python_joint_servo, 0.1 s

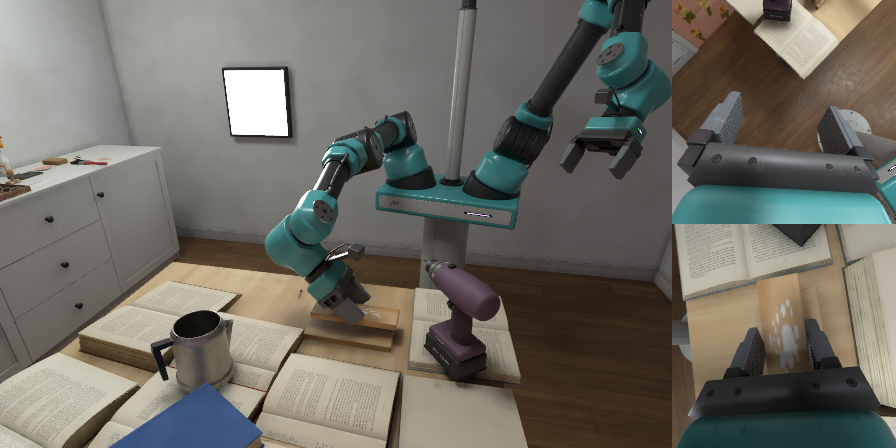R joints -6 83 23 26 80 82, 828 -29 94, -12 70 -71, 99 17 0, 52. L joints 10 7 117 25 24 99, 523 355 343, 57 -36 -74, -66 -74 -15, 94. Camera 1442 226 572, -82 -40 -40, -43 90 -2
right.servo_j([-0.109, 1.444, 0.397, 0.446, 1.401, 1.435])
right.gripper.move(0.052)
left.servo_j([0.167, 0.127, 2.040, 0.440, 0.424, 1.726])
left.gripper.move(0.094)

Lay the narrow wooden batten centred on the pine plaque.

right.servo_j([-0.108, 1.442, 0.400, 0.447, 1.399, 1.434])
right.gripper.move(0.043)
left.servo_j([0.168, 0.127, 2.040, 0.441, 0.425, 1.725])
